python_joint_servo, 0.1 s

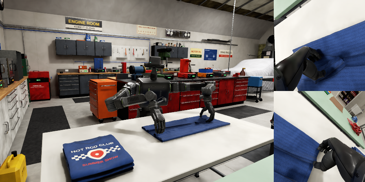R joints 83 41 -66 102 -121 84 -136, 561 -159 858, -12 -3 -99, 97 19 -12, 44, tips 15 17 124, 21 76 125, 4 76 125, -12 77 121, -27 79 109. L joints 110 68 -100 116 85 -86 78, 424 297 849, -40 -23 -89, -77 -44 47, 44, tips 15 -17 124, 21 -76 125, 4 -77 125, -13 -77 121, -28 -78 110. Torso joints 183. Base. Camera 1537 -597 1287, -95 28 -16, 28 96 1
right.servo_j([1.445, 0.713, -1.143, 1.777, -2.113, 1.469, -2.372])
right.gripper.move(0.044)
right.move_thumb(0.015, 0.017, 0.124)
right.move_index(0.021, 0.076, 0.125)
right.move_middle(0.004, 0.076, 0.125)
right.move_ring(-0.012, 0.077, 0.121)
right.move_little(-0.027, 0.079, 0.109)
left.servo_j([1.926, 1.192, -1.741, 2.033, 1.478, -1.510, 1.358])
left.gripper.move(0.044)
left.move_thumb(0.015, -0.017, 0.124)
left.move_index(0.021, -0.076, 0.125)
left.move_middle(0.004, -0.077, 0.125)
left.move_ring(-0.013, -0.077, 0.121)
left.move_little(-0.028, -0.078, 0.110)
torso.move(0.183)
base.move(0.000, 0.000, 0.000)

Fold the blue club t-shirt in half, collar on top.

right.servo_j([1.458, 0.720, -1.133, 1.786, -2.105, 1.475, -2.372])
right.gripper.move(0.045)
right.move_thumb(0.015, 0.017, 0.125)
right.move_ring(-0.012, 0.076, 0.121)
left.servo_j([1.955, 1.157, -1.777, 2.025, 1.515, -1.497, 1.381])
left.gripper.move(0.045)
left.move_middle(0.004, -0.076, 0.125)
left.move_little(-0.027, -0.078, 0.110)
